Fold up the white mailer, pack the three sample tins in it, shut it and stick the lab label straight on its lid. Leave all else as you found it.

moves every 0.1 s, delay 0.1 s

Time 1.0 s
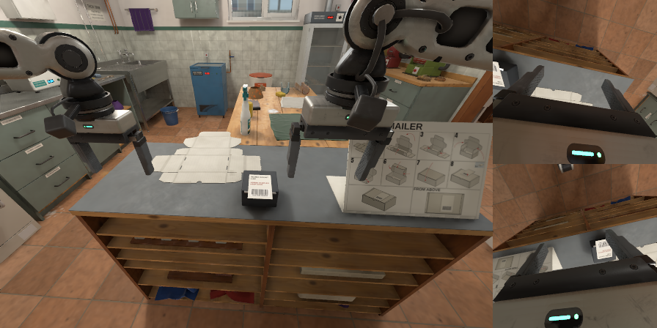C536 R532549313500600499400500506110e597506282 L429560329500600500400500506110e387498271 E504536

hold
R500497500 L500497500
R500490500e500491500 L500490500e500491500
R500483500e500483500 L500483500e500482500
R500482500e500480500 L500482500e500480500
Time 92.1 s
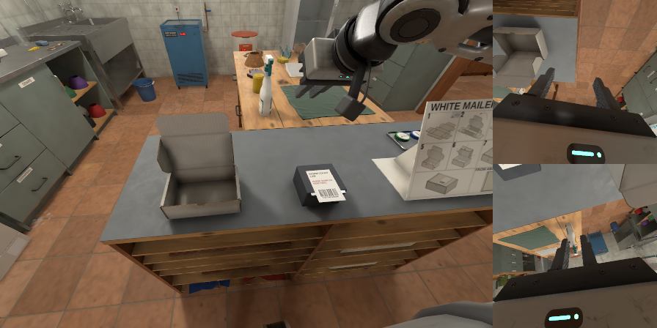C546 R528542345482574565402491483022e607515291 L393538298503594535400500509074e368524223 E490546

hold
hold
hold
R500498500 L500498500
R500491500e500490499 L500491500e500490500
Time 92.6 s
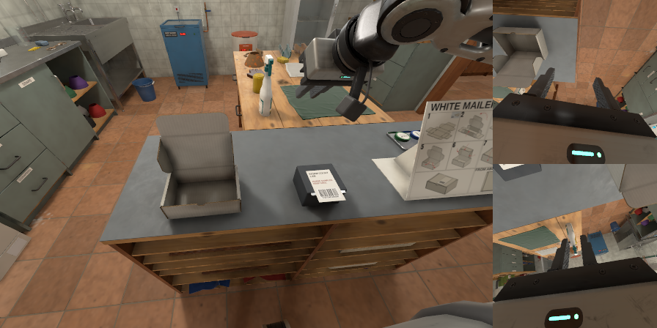C546 R529541345482574565402491483022e607514291 L394537298503594534400499509074e368524223 E490546

R500484500e500482499 L500483500e500483501
R500481500e500481500 L500480500e500481501
R500484500e500483500 L500484500e500482500
R500490500e501488500 L500491500e500487499
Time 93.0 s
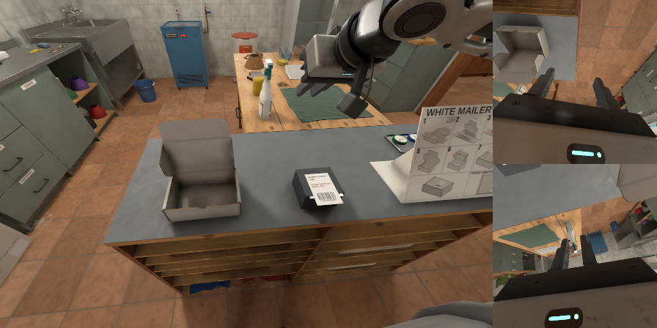C546 R529540345482574565402491483022e607514291 L393536298503594535400500509074e368523223 E490546

hold
hold
hold
hold
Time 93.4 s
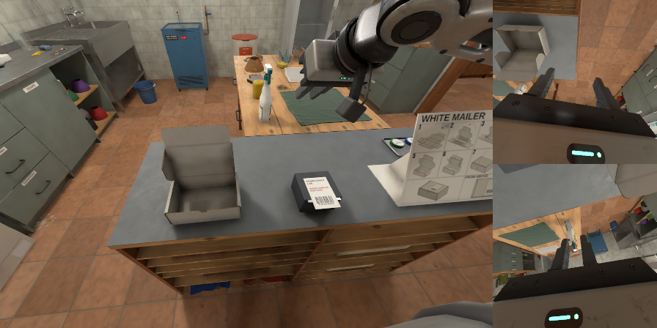C546 R529542345482574565402491483022e607514291 L394538298503594534400499509074e368524223 E490546

hold
B500500498
B500500494
B500500487
B500500480
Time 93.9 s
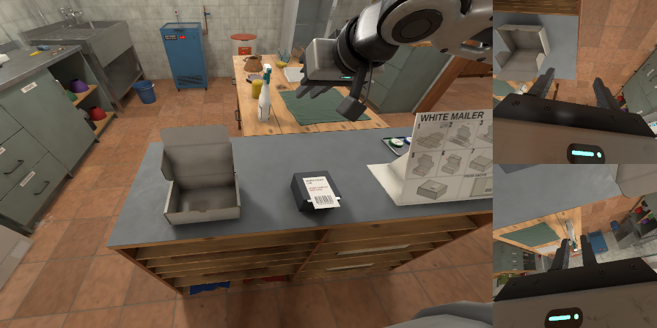C546 R529542345482574565402491483022e607514291 L394538298503594534400500509074e368524223 E490546

L500500501 B500500473
B500500467
R501500500 L501500501 B500500461
B500500455
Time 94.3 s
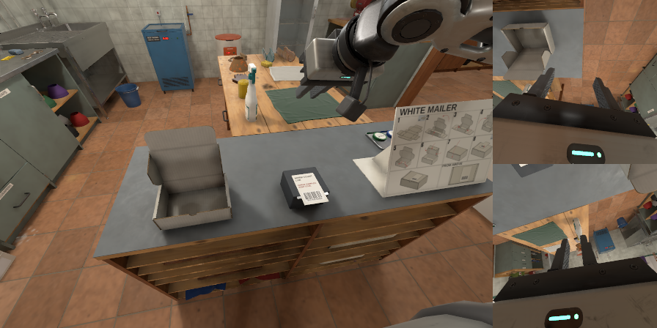C546 R529542345482574565402491483022e607514291 L393538298503594535400500509074e368524223 E490546

B500500450
B500500445
B500500440
B500500435
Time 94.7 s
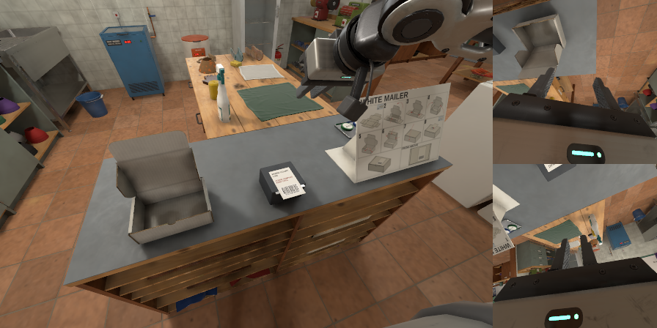C546 R529542345482574565402491483022e607514290 L394538298503594534400500509074e368524223 E490546

R501501500 B500500431
B500500428
B500500425
B500500422
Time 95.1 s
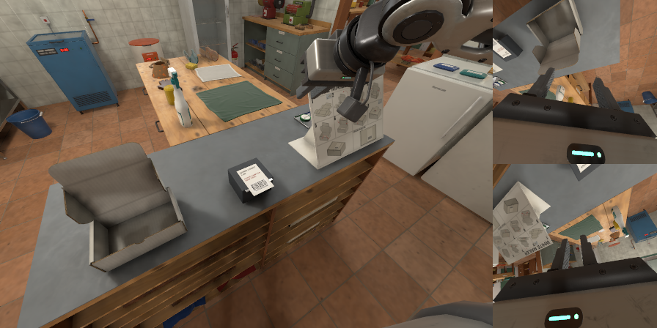C546 R529542345482574565402491483022e608515290 L394538298503594534400500509074e368524223 E490546

B500500420
B500500419
B500500418
B500500417
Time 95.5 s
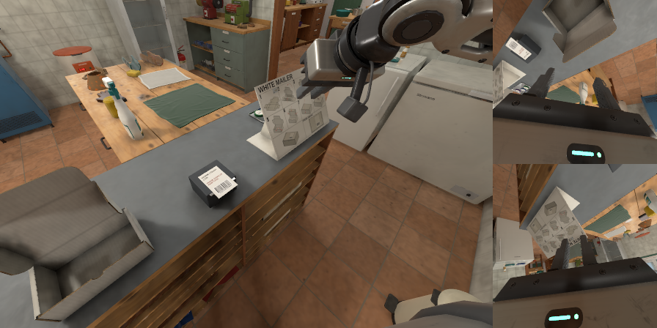C546 R529542345482574565402491483022e608515290 L394538298503594534400500509074e368524223 E490546

B500500417
L501500501 B500500417
B500500418
L500500500 B500500420
